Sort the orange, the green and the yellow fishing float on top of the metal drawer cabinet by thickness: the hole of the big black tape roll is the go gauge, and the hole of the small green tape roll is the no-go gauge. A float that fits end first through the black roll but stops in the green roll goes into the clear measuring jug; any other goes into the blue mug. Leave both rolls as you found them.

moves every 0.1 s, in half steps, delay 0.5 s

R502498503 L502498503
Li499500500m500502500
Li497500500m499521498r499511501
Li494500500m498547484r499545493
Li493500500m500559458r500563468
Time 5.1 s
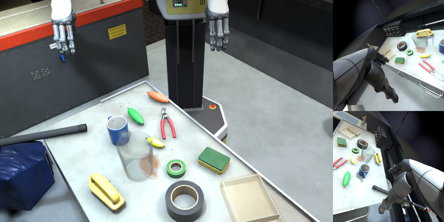C542 R410616470500600500505500400103t509490633i525612635m507613635r489613631e365580572 L532614463500600500495500600103t509510633i525388635m507387635r489387631e620578493

Lm501542454r501555444
Li497500500m502518466r502526449
Lm501504486
Lm500502493
Lm500500495r500499497
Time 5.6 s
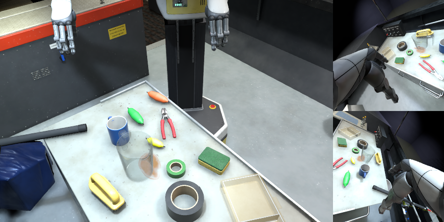C542 R410616470500600500505500400103t509490633i525612635m507613635r489613631e365580572 L532614463500600500495500600088t509510633i520388635m505423627r487417630e620578493

Ri499500500m500498500
Ri497500500m499479498r500489501
Ri494500500m498453484r499455493
Ri493500499m500441458r499437468
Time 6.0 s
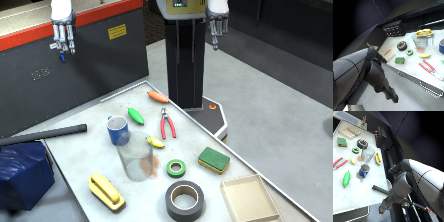C542 R410616470500600500505500400103t509490633i525612635m507613635r489613631e365580572 L532614463500600500495500600073t509510633i516388634m507453585r489457573e620578493

Rm501458454r500446443
Rm502482466r501475449
Rm501496486r501494475
Rm500498493r501499493
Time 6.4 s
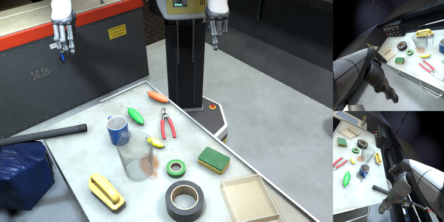C542 R410616470500600500505500400094t509490633i522612635m505589632r488597632e365580572 L532614463500600500495500600073t509510633i516388634m507453580r489456571e620578493

Rm500500495r501500497
Rt500503501i499497501 Lt500497500i500505501
R496504500499504498500t501506501i499490502r500501498 L500506496499500503500t501494501i500508501
R487514499498510497500t501509500i499487501 L495514484499498506500t501493501i500508501
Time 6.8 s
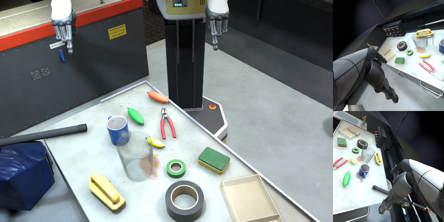C542 R410616470500600500505500400074t509490633i517612634m506548586r488543576e365580572 L532614463500600500495500600073t509510633i516388634m507453580r489456571e620578493

R475532497496522493500t502510500i500487500 L487530468498496508500t501494500
R463548495494534490500t501510500i500489500 L479548452497496514500t500499500
R460568493492542484500t501510500i500490500 L473564436496494517500t500495501i500506501m500500499r500500499
R464582492490548480500t502510500i500494500 L470574424495492522500t500499500i500501500m500501500r500501500
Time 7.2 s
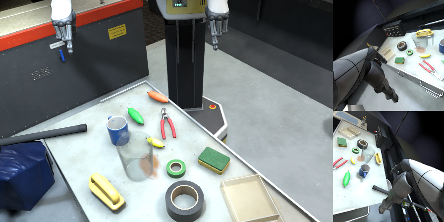C542 R410616470500600500505500400071t509491633i516611634m507547580r490543572e365580572 L532614463500600500495500600070t509508633i516391635m507453580r489456571e620578493

R482594495487552480500t501510500i500495500 L466582417494492523500t500495500i500503500
R507598496486552478500t499500500i500498500 L465584416494492523500t500491501i500507501m500500497r500500498e479576497
R533596496485546476500t500503500i501493500m500500499r500500499 L465582416494492523500t500501500i500498500m500500499r500500499
R554594496482542476500t500501500i500498500m500499500r500499500 L465582416495492525500m500500501r500500501
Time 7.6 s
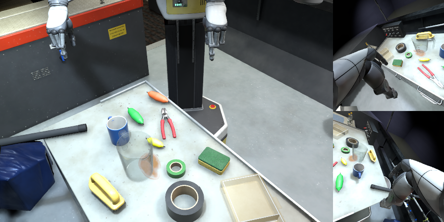C542 R404624468506600496486497401051t511504634i516594635m507547580r489544571e364585574 L528622454493600499492500600061t510502634i516397636m507453580r489456571e618585492

R574588497482536476500i500499500 L466584417495490525500i500494499m500500502
R588580496480528477500t501502500i500501500r500500501 L466584417492490524500
R596572498481524479500t500502500 L465584416492492524500e450570504
R600568500481520479500t500499500i500498500 L465582416492492524500e440564503
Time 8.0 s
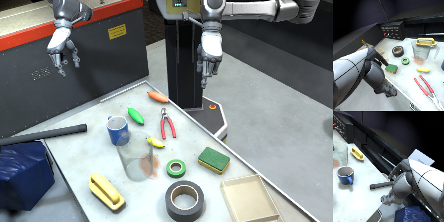C542 R402644466519597483451495413040t512511634i516588635m507547580r489544571e364598577 L520639437478597496487501599051t511495635i516403636m507453578r489457570e614600490

R603564501481516479500t500505500i500493500m500500499r500500498 L465580416492490524500e433562507
R605560501481514479500t500501500i499500500m500501500r500500499 L464582418494490523500
R598554504483512480500i500502500 L467576423494492523500
R586546504484510482500t500499500r500500501e582584509 L471566433494492520500
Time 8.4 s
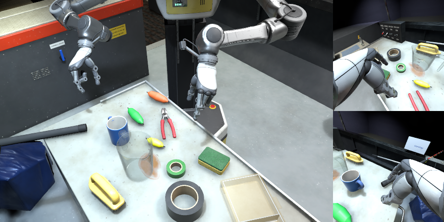C542 R420664464530588463429495430035t513514634i516586635m507547580r489543572e373636572 L510659416461592491480501598059t510500634i516397636m507453580r489457571e603618490

R564534504487508487500e560554509 L480548451495492515500
R544522502492504491500e543536508 L487532468495494510500
R524510504496502493500e522518505 L494514483
R509504503498500497500e507506500
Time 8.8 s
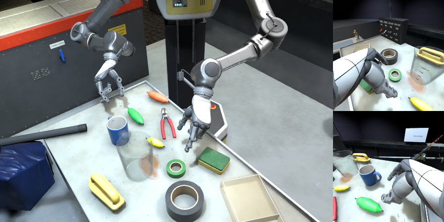C542 R442676463537577449421498439033t513516634i516584635m507547580r489543571e392662572 L502676398447584486475500597059t510500634i516397636m507453580r489457571e587630491

hold
hold
hold
hold
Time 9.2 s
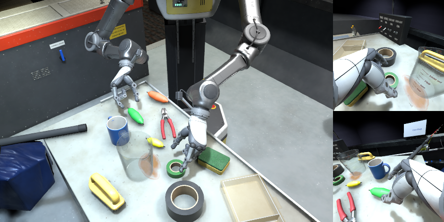C542 R452682463540571442418500443034t513516634i516585635m507547580r489543571e402671574 L498684390441579483471500596059t510500634i516397636m507453580r489457571e576634493

R502496503
L503496505
R502496503
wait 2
R501506502 L501504502
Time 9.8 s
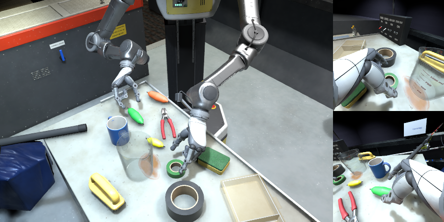C542 R452682463541571442418500442034t513516634i516585635m507547580r489543571e401671574 L498683390441579482471500596059t510500634i516397636m507453580r489457571e576634493

R500514500 L500514500
R502526499 L500526500
R502534499t500502500i500498500 L501532502i500501500
R501538502t501505500i500495500 L501536502t501497500i500504500
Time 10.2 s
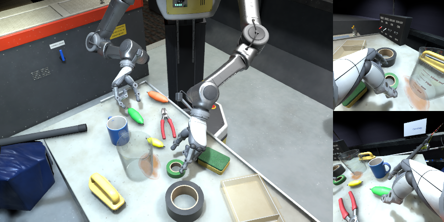C542 R452682463541571442418500442034t513516634i516585635m507547580r489543571e401671574 L498683390441579482471500596059t510500634i516397636m507453580r489457571e576634493

R501534502t501509500i500491500e504504507 L501534502i500504500
R501524502t502510500i500490500e501500502 L501524502i500504500
R501514502t502510500i500489500 L502512503t501497500i500504500
Rt502509500i500495500 L502504503i500504500
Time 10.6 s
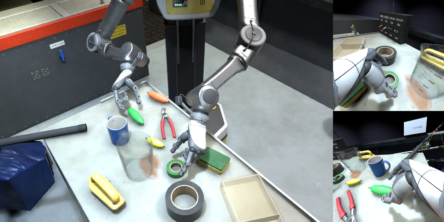C542 R452686463541571442418500442034t513516634i516585635m507547580r489543571e402672575 L498687389441579482471500596059t510500634i516397636m507453580r489457571e574635493

Rt500499500i500499500 Lt501497500i500504500
Rt500502499i501494498m500500499r500500499 Lt501497500i500504500
Rt500507498i501488497m500500496r500500497 Li500504500
Rt501513497i502485496 Lt501497500i500504500
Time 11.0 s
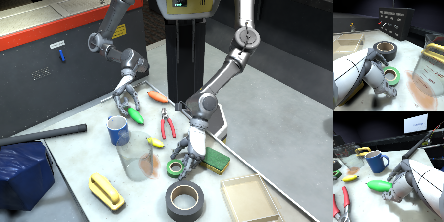C542 R452693463541570442418500442018t515526634i516575636m507547580r489543571e404673578 L498694389442579482471500596052t511497634i516403636m507453580r489457571e569638495

Rt501513497i501488497m500500497r500500497 L502496503t501497500i500504500
Rt501515496i501488497m500500497r500500497 Li500504500
Rt501514496m500500497r500500497 Lt501497500i500505500
R501496502t501514497m500500497r500500497 L502496503
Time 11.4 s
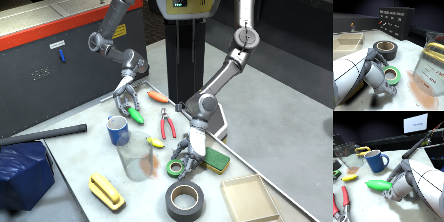C542 R452693463541571442418500442017t515527634i517573635m507547580r489543571e404673578 L498695389441579482471500596047t511494634i516407636m507453580r489457571e569638496

R502488499501500502500t501512497i502488497m500500497r500501497 L502488503t500499500i500502500
R504476495500496504500t500512497i502488497m500500497r500501497 L507478503t500493500i500507499m500500498r500499498
R511456484503490508500t500512497i502487497m500500497r500501497 L524470504500504500500t500487499i501512498m500500496r500500497
R518438469507482515500t500512497m500500497e472472423 L544464505500508500500t500486499i501513498e563480488
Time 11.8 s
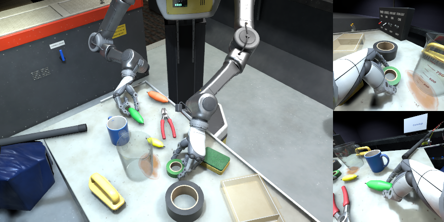C542 R452693463541571442418500442013t515529634i516570635m507548575r489543567e404673578 L498695389441579482471500596042t512491634i516412636m507453580r489457571e569638496

R528420451510474522500t500512497m500500497r500501498e464454385 L568460506501512502500t500484499i501514499m500500497r500500497e591472486
R535410437512464530500t500513497m500501498e464436359 L591460508501516502500t500485499m500500497r500500497e605466490
R541406426513458535500t500513497r500502499e471420348 L608464509501520502500t500485499m500500497r500500497e614458496
R543408420512454537500t500513497i502488497e482410350 L614466510500520500500t500485499i501514498m500500497r500499497e609448499
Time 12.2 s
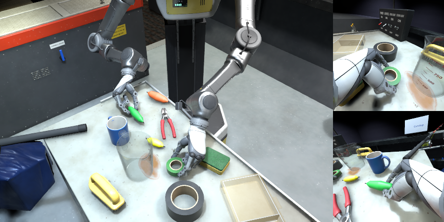C542 R453690462541572443419499441011t515531633i517568635m507548571r489544563e403673576 L498692389441579482471500596041t512491634i516414635m507453579r489456570e571638495

R544416417509452537500t500512497e493404360 L605470511500518500500t500485499m500500497r500499497e593442500
R544424417509450537500t500511497 L590474511500516500500t500485499m500500497r500499497
R544432417507450536500t499510497i501489496 L566480507500514500500t500485499m500500497r500499497
R545438414504448536500t500507498i501491497 L545486507t500485499m500499497
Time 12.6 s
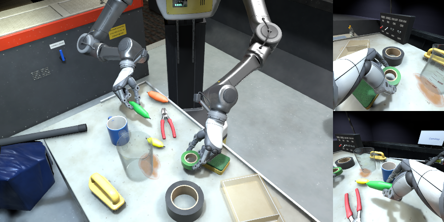C542 R460672449537584460438490422009t516532633i517567635m507548568r489546561e396660547 L516684391440579489482500598040t512490634i516414636m507453574r489457566e595631493

R545446411503448534500t499506499i500493498 L520492506503504501500t500485499r500499498
R546454413500448533500t499507498 Lt500485499m500499498r500499499
R546464413494448532500t499509498i501492498 Lt500485499r500499499
R545472411492448531500t499509498 L500498504t500485499
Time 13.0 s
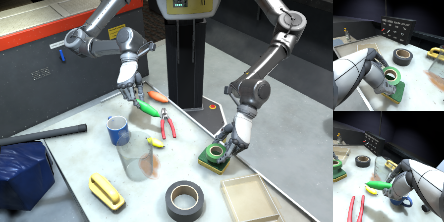C542 R468657431523595477473483405008t516533633i517567635m507549568r489547560e396640520 L535679392439579495493501600040t512490634i516414635m507453570r489455562e611621494

R548480412490448533500t499508498 Lt500485499
R548488412487448532500t499507499i501492498 Lt500485499
R548498412485448531500t499506499i501493498 Lt500485499
R546504413482450531500t499505499i501494499m500500501r500499501e574464452 Lt500485499
